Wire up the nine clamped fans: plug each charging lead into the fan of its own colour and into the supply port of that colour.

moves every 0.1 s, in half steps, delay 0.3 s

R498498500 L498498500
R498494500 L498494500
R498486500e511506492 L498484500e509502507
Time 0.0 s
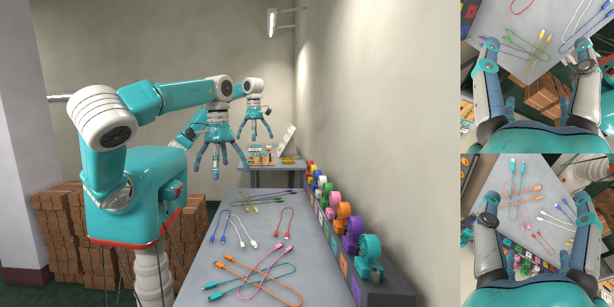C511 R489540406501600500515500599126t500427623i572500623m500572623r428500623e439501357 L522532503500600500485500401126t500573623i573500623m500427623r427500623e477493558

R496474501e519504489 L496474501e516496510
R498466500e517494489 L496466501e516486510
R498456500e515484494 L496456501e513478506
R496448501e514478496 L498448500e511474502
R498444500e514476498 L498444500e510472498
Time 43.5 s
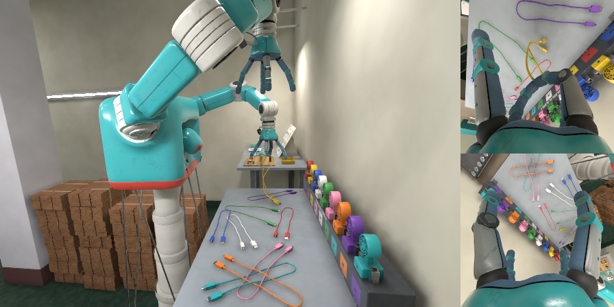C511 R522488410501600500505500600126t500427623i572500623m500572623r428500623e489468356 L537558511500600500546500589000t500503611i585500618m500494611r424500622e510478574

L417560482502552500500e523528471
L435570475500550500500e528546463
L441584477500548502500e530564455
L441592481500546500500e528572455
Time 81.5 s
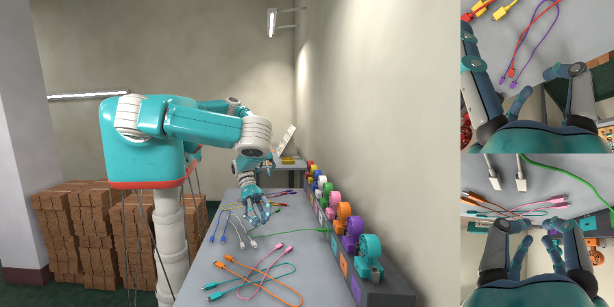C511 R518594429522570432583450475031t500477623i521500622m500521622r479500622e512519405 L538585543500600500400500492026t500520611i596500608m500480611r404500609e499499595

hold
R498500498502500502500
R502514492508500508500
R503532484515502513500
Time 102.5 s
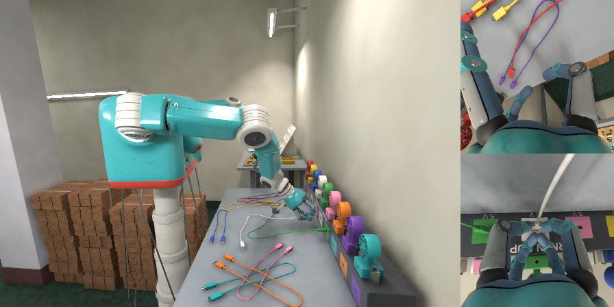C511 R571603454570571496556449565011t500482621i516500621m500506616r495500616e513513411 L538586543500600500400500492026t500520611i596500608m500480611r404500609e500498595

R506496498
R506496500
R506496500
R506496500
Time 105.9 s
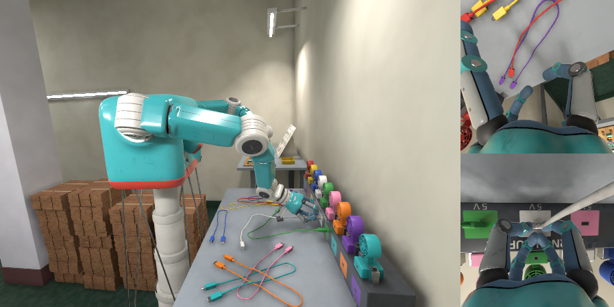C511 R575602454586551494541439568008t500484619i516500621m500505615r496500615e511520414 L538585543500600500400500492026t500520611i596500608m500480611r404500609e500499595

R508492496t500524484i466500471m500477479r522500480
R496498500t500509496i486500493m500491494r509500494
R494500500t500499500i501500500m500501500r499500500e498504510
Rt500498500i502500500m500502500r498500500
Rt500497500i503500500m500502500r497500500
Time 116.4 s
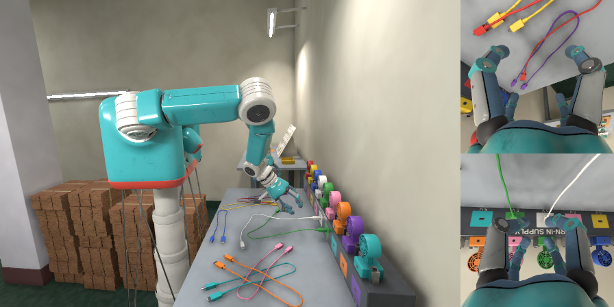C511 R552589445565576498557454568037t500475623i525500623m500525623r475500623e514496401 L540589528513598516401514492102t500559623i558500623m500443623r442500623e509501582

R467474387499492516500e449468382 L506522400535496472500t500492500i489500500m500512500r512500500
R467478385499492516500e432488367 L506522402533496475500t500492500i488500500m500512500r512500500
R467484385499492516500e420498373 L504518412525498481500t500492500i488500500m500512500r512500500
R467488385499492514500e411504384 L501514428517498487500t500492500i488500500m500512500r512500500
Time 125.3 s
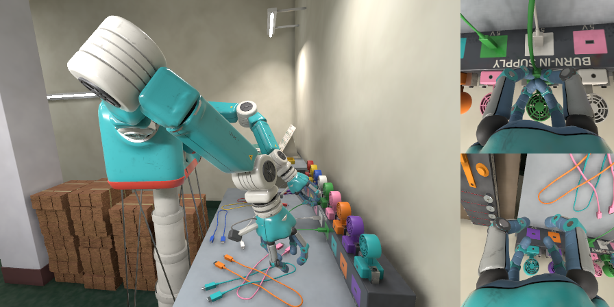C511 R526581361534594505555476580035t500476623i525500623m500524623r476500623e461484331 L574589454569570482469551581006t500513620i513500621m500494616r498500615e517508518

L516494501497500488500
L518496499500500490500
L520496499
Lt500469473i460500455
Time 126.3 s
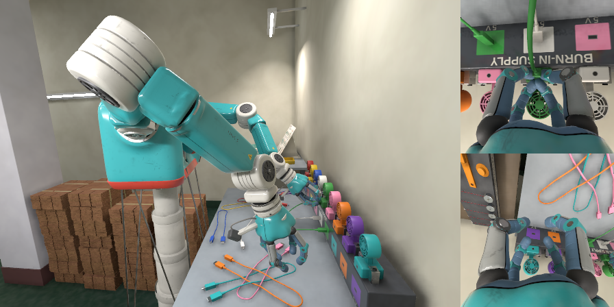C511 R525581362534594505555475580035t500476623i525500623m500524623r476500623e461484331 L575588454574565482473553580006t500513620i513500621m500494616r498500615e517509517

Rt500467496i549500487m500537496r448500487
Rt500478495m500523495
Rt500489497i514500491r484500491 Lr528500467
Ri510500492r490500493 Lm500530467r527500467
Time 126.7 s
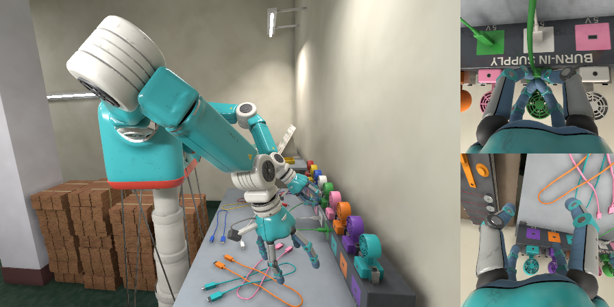C511 R525581362534594505555475580101t500443627i571500623m500557628r432500624e461484331 L575588454574565482473553580006t500513620i513500621m500494616r498500615e517509517

Rr493500494
hold
R496506502498492504500t500511500m500492500 L514496499t500482489i474500482m500518486r517500486
R486514507498474508500t500513500m500488500 L502496502500500498500t500501500i499500500m500500501r499500500
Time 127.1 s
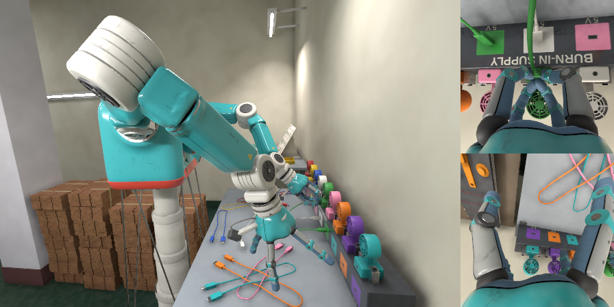C511 R525581362534594505555475580126t500427623i594500610m500572623r407500611e461484331 L575588454574565482473553580006t500513620i513500621m500494616r498500615e517509517

R478522511497460512500t500512500m500489500e506510500 L498498502500500500500t500502500i501500500m500498500r498500500
R475524513495450514500t500508500m500490500e512514501 L496498500t500502500i502500500m500499500r498500500
R471524513493444514500t500506500m500489500e516510503 L486490503i500500499m500501498r501500499
R471524515491438514500t500505500m500489500e526506509 L470476505t500501499i501500499m500501499r500500499
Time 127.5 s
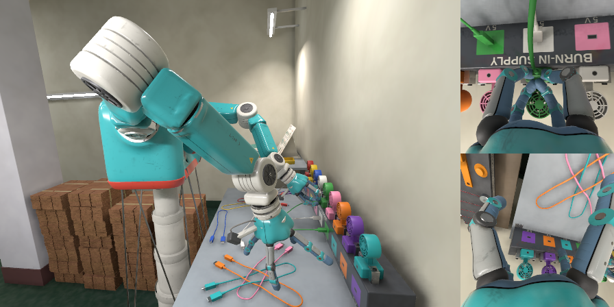C511 R523585363528596509541480589109t500439623i596500609m500562624r406500611e462485331 L574588454574565482473553580011t500515620i514500622m500492617r495500616e517509518

R469526517489434515500t500505500m500490500 L448460510t500509501i509500500m500491502r487500503
R469524517487434515500t500506500m500489499 L429452521500500502500t500511502i511500501m500487504r484500505e509440524
R467524515485438513500t500507500m500489496 L434460547500500504500t500508503m500486505r483500506
R469522515486444509500t500508500m500488493 L458478584502500506500i505500501m500489504r488500504
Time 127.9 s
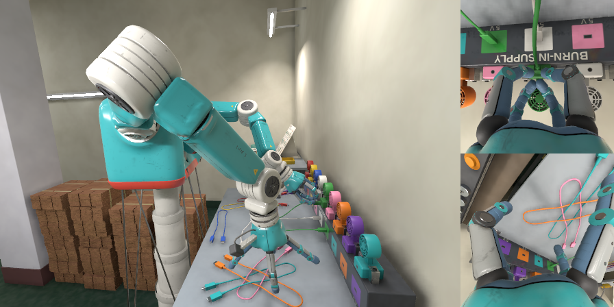C511 R517590366514598512506488599093t500446623i596500609m500551624r406500611e466486332 L570585454574565482473553580013t500517620i516500621m500491617r494500616e518506519

R471522515488452507500t500508499m500487489 L481492609502500508500i502500501m500493503
R473524515490462504500t500507497m500488491e516522505 L495500616502500506500r496500501e506476594
R477518513492474502500t500508494m500489494 L499504616500500506500t500497499i497500500m500502500r502500500e498478592
Rt500510492m500490498 L499504614500500508500t500487495i482500493m500518493r518500493e492482592
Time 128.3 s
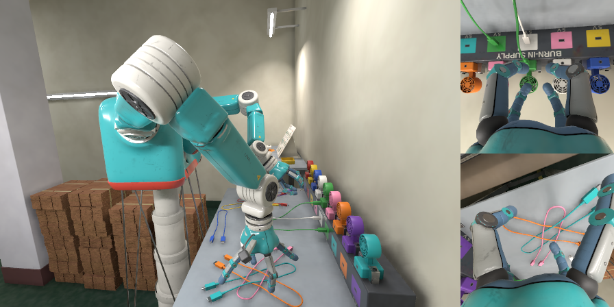C511 R510596369502600505463496593070t500454623i596500609m500537619r406500611e472489335 L559579468572567482471552581037t500526623i526500622m500476622r477500622e520495529

R496500500t500512491m500488499 L499506618502500508500t500495499i494500498m500507498r506500499e484482599
Rt500511493m500488499 L501504618502500506500t500486494i481500491m500519491r518500491e478486595
Rt500508496m500495500 L501504616502500506500t500506503i508500504m500491504r491500504e472486591
Rt500506499m500495500 L501502614502500506500m500490504e466484590
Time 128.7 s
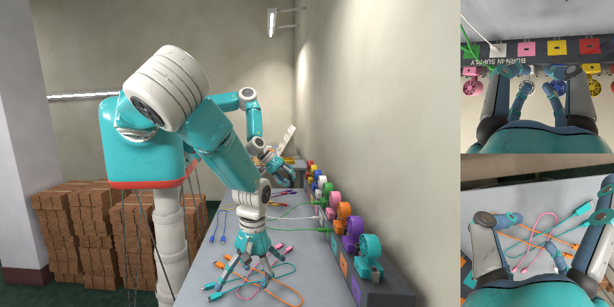C511 R507599371500600500449500586042t500467615i596500609m500523611r406500611e475492336 L559580496568572483468549581020t500518620i516500619m500485619r485500619e518489556

Rt500505500m500496500 L499504614502500506500e462490584
Rt500504500 L501504612500500506500e452500592
Rt500506500m500498500 L500504600500500504500e451504582
Rt500505500 L500502582e455508568
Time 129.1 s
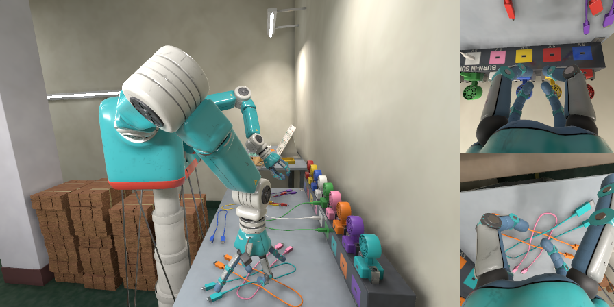C511 R507599371499600500449500586027t500475611i596500609m500516611r406500611e475492336 L559582518565574484467547582029t500522623i520500622m500480622r480500622e513487571

Rt500505500 L498500554502500502500e468510545
Rt500505500 L499498524e485504521
Rt500502499m500497499
Rt500506496i498500502m500489493r500500499
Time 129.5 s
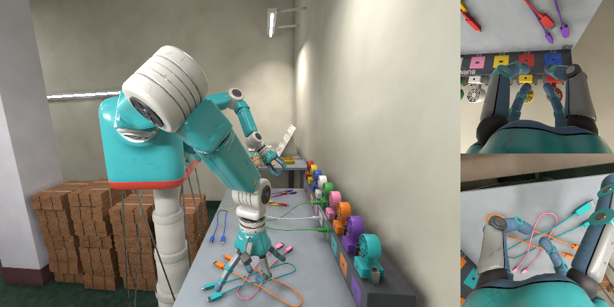C511 R507599371500600500449500586018t500482611i596500609m500513611r406500610e475492336 L559583539563576484465546582035t500524623i524500623m500476623r476500623e502488590

Rt500502499i501500500m500497498r498500498 L500496500
Rt500501501m500503501r497500497
R498502502r498500498
R494526502r498500498
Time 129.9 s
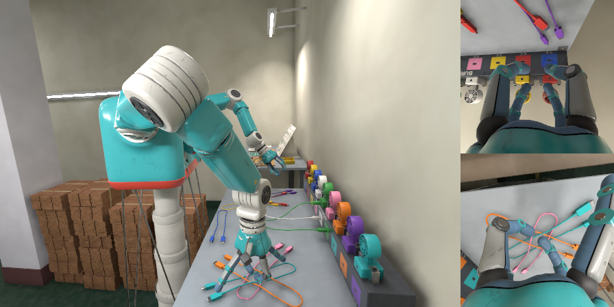C511 R507599371499600500449500586008t500487609i595500609m500508608r407500611e475492336 L559583540562577484465545582035t500524623i524500623m500476623r476500623e501488591

R490550502
R488558505r498500498
R488552505r496500496
R492538502
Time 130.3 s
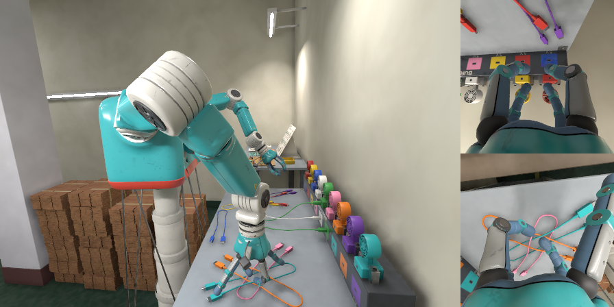C511 R506603371499600500449500586013t500487611i597500608m500513611r408500612e476493336 L559583540562577484465545582035t500524623i524500623m500476623r476500623e501488591

R498526500
R500516500
R500512502
Rr496500496
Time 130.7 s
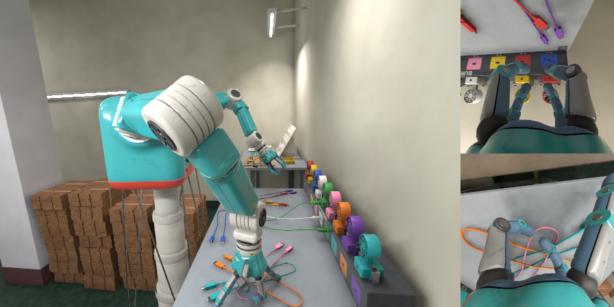C511 R504614371499600500449500586013t500487611i597500608m500513611r408500612e479501338 L560583540562577484465545582035t500524623i524500623m500476623r476500623e501488591

R498504500r496500496
hold
Rm500500501r495500495
Rm500499500r496500496
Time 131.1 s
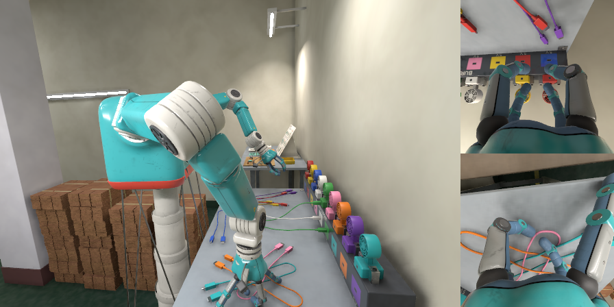C511 R505616372500600500449500586013t500487610i597500608m500513610r407500611e480503338 L559583540562577484465545582035t500524623i524500623m500476623r476500623e501488591

R498506502t500503498i497500502m500494497r499500499
R498510504t500506496i495500504m500490494r502500502
Rt500507496i495500504m500490493r505500504
Rt500504499i495500504m500494497r507500506
R498506502t500495505i501500500m500508506r498500498
Rt500494505
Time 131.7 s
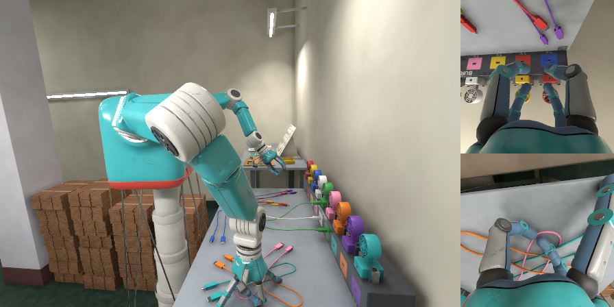C511 R505616372501600500449500586000t500492607i596500609m500505606r405500610e480504338 L559583540562577484465545582035t500524623i524500623m500476623r476500623e501488591

Rt500494504m500509506r497500497
Rt500493504m500510506
Rt500493505m500511507
Rt500499505m500504507
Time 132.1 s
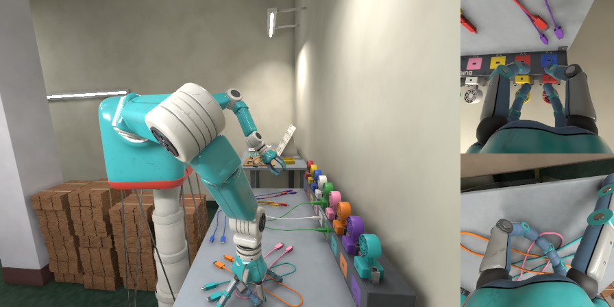C511 R505616372500600500449500586001t500492608i597500608m500506606r404500608e480504338 L559583540562577484465545582035t500524623i524500623m500476623r476500623e501488591

Rt500500504m500502506r501500501
Rt500501503m500501505
Rt500502502m500499504
Rt500502502m500504504
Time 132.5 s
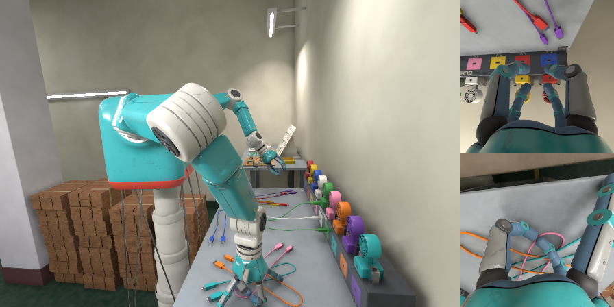C511 R505616372500600500449500586002t500491608i597500608m500507607r403500607e481504338 L559583540562577484465545582035t500524623i524500623m500476623r476500623e501488591

Rt500502503
Rt500502503
Rt500502502m500504504
Rt500503502
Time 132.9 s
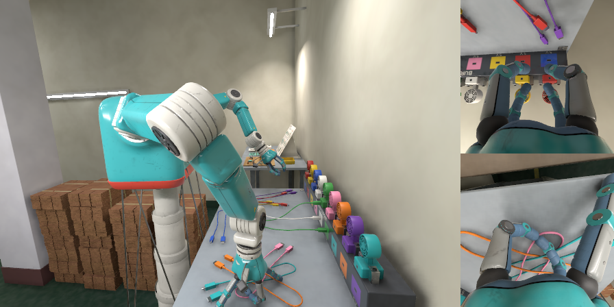C511 R505616372500600500449500586000t500494609i596500608m500506607r403500608e481504338 L559583540562577484465545582035t500524623i524500623m500476623r476500623e501488591

Rt500503502
Rt500501502m500504504
Rt500506495i498500502m500490494r502500502
Rt500514486i495500504m500479481r505500504
Rt500519478i495500504m500473469
Ri495500504m500473470r505500504
R496500502i495500504r505500504
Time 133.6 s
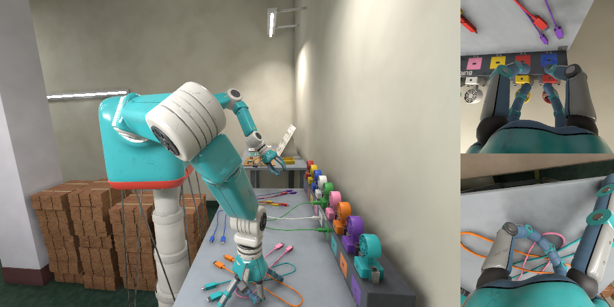C511 R505616372500600500449500586000t500497609i596500609m500507607r404500609e481504338 L559583540562577484465545582035t500524623i524500623m500476623r476500623e501488591

R496492502
R496484502t500520478i495500504m500474469r505500504
R498472502t500520476i495500504m500473467r505500504
R502456502t500521476i494500504r505500504
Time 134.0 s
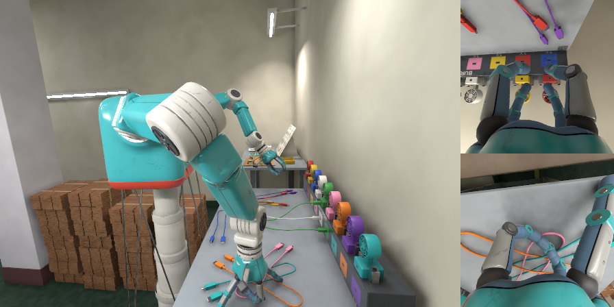C511 R505616372500600500449500586000t500498609i594500611m500506608r406500610e481504338 L559583540562577484465545582035t500524623i524500623m500476623r476500623e501488591

R504440504i494500504r506500504
R506426506t500521475i494500504m500472465r506500504e482452493
R506418508i494500503r506500504e480446495
R506414510t500521474i495500503r506500503
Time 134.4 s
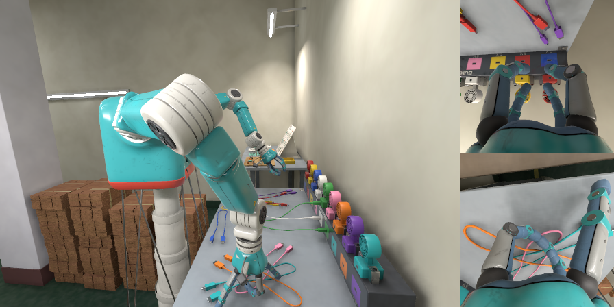C511 R505610372500600500449500586000t500498610i588500615m500506609r411500614e479500337 L559583540562577484465545582035t500524623i524500623m500476623r476500623e501488591

R509412512i496500502r505500503
R511414512i496500502
R513416513r504500502
R513416515i497500501m500471464r502500501
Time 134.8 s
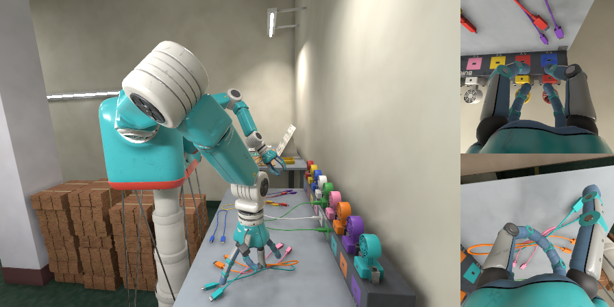C511 R507591374500600500449500586000t500498611i580500620m500506610r419500619e472487335 L560583540562577484465545582035t500524623i524500623m500476623r476500623e501488591

R513414515i497500501
R515416515r501500500e486468503
R515416515t500522473m500471463e490466506
R515416515r502500501e492468508
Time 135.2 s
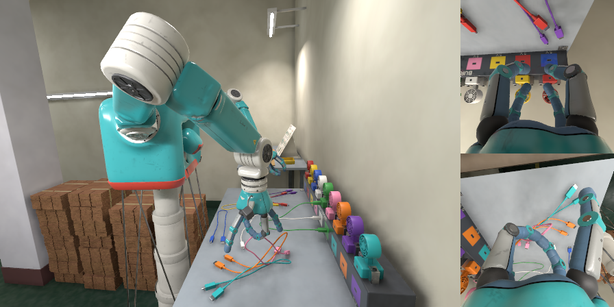C511 R509575377500600500449500586000t500498611i577500621m500506610r422500621e468481335 L560583540562577484465545582035t500524623i524500623m500476623r476500623e501488591

R515416517
R515416517
R515416517
R515416515t500521475
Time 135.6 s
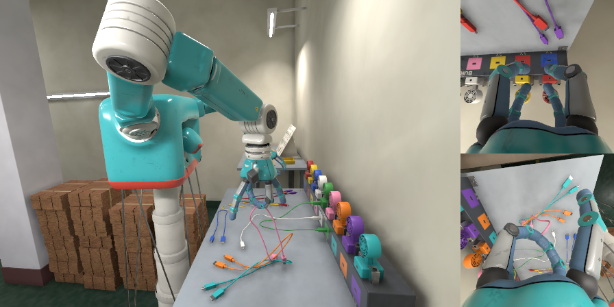C511 R513557381500600500449500586000t500499611i575500622m500506610r423500621e465474336 L560583540562577484465545582035t500524623i524500623m500476623r476500623e501488591

R515418515
R515418517e505470518
R513420517498498500500t500519475
R511428516
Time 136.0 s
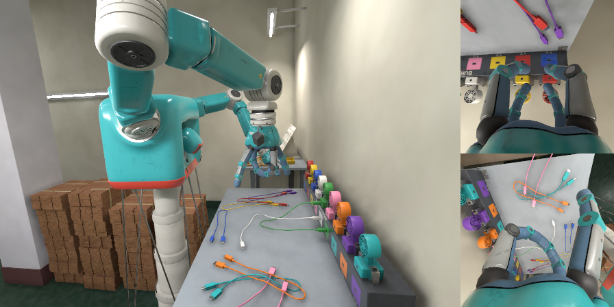C511 R516539384500600500449500586000t500500610i575500622m500506610r424500622e464469337 L560583540562577484465545582035t500524623i524500623m500476623r476500623e501488591

R509444512500500500500t500518477i498500501m500472465r502500500
R504468506t500515481i494500502m500476472r504500502
Rt500511486m500480479r506500502
Rt500507490i494500502m500485485r506500502
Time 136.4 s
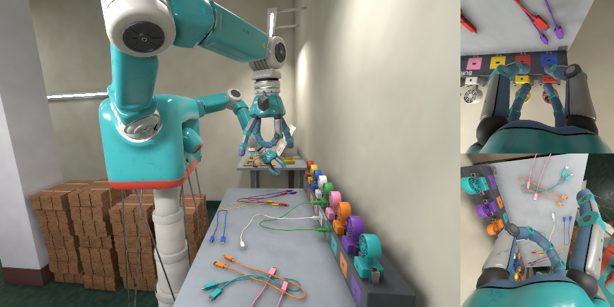C511 R520521388500600500449500586000t500500610i575500622m500506610r424500622e466462342 L559583540562577484465545582035t500524623i524500623m500476623r476500623e501488591

Rt500503494i494500502m500491491r506500502
Rt500499498i494500502m500498497r506500502
Rt500497501i501500500m500503501r499500500
Ri510500497r491500496
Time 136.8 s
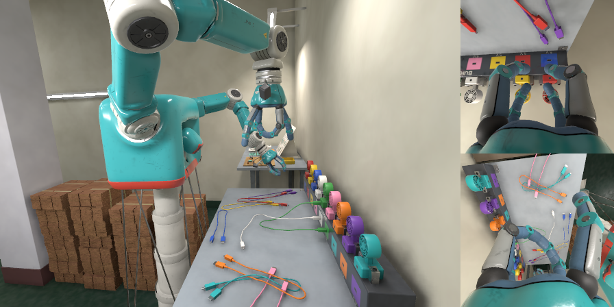C511 R520519389500600500449500586000t500498609i570500624m500505609r430500624e466462342 L560583540562577484465545582035t500524623i524500623m500476623r476500623e501488591

R498500498t500499500i515500494m500502501r486500494
Rt500505497i515500493m500494496r485500493
Rt500500501i522500486m500501502r477500486
Rm500501503
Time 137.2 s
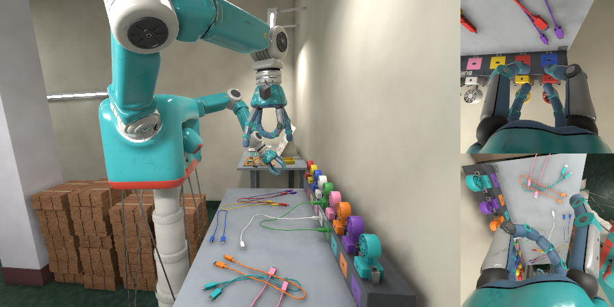C511 R520519388500600500449500586000t500495610i571500624m500507609r429500624e466462342 L560583540562577484465545582035t500524623i524500623m500476623r476500623e501488591

Rm500501503
Rm500499501 E493500
Rt500501500i502500498m500497500 E472500
Rt500507493i499500501m500488489r501500501 E450500
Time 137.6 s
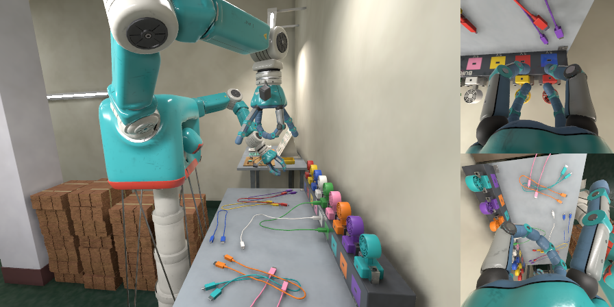C511 R520519388500600500449500586000t500495610i591500613m500508610r408500612e466462342 L560583540562577484465545582035t500524623i524500623m500476623r476500623e501488591

Rt500516484i495500504m500477474r503500503 E441500
Rt500520476m500473461r506500505 E453500
Rt500518479i495500504m500474465r506500505
Ri495500504m500475465r506500504
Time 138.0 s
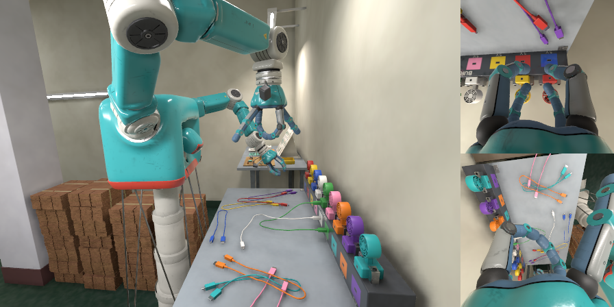C511 R520519388500600500449500586000t500496610i596500609m500506611r404500609e466462342 L560583540562577484465545582035t500524623i524500623m500476623r476500623e501488591

Rt500517479i495500504r505500504
Rt500516479i494500504m500476465r506500504
Rt500515479i494500504m500476466r506500504
Ri495500503m500477466r504500503
